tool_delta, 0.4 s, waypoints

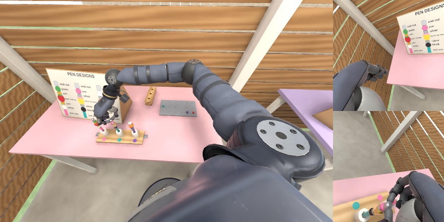R -275 465 301, 0 100 0, -76 0 -65, 1, tips 16 34 105, 19 58 107, 6 43 71, -10 40 63, -21 39 57. L -514 180 53, 0 100 0, 56 0 -83, 96, tips 15 12 123, 21 -106 124, 4 -106 125, -13 -107 122, -28 -104 102. Base. Head -34 52. Camera 622, 0 79 62, 100 0 0

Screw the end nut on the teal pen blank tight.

R501499500500500545499t503512494i501490494m500500495r500500496l501500498 L499500500 B500500500
